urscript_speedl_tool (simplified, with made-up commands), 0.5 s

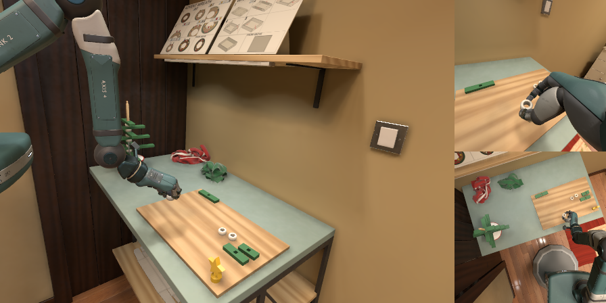R -155 393 720, 11 84 53, 98 0 -19, 11, tips 15 30 124, 15 66 125, 6 45 64. Base. Camera 520, 2 30 95, 100 -8 0

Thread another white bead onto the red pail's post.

speedl(in_tool([0.192, -0.144, -0.011, 0.23, -0.01, -0.38]), a=5)
rq_move(255)
set_thumb([0.000, 0.004, -0.002])
set_index([0.000, -0.005, -0.002])
set_middle([0.000, 0.000, 0.000])
set_base([0.000, 0.000, 0.000])
